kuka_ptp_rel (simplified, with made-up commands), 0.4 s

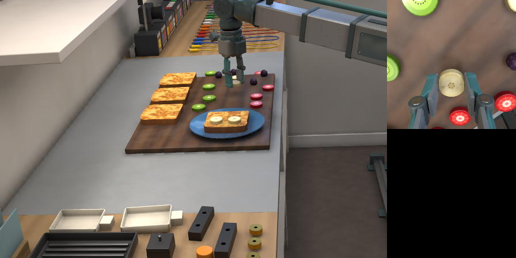R joints 27 99 116 128 0 -99 18, 669 -317 907, 0 0 -100, -71 -70 0, 30. Torso joints 535. Base. Camera 446 1508 1538, 18 -90 -39, -98 -15 -10

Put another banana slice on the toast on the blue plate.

PTP_REL {A1 -6.64, A2 1.91, A3 -19.8, A4 -20.2, A5 0.00, A6 -1.92, A7 6.64}
GRIP(29.2)
